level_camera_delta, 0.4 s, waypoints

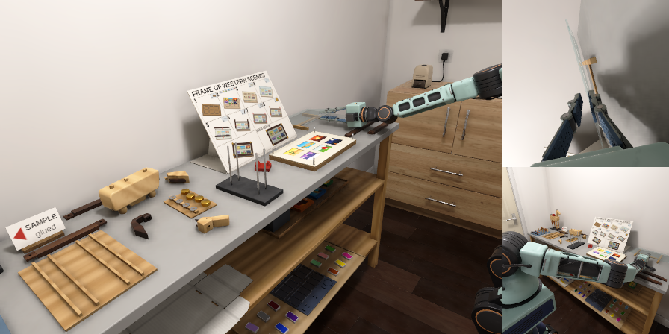R 306 432 1472, -74 14 66, 10 99 -10, 16. Base. Camera 477, -3 41 91, 100 6 0

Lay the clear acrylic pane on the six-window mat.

R492499506500500500499 B500500500
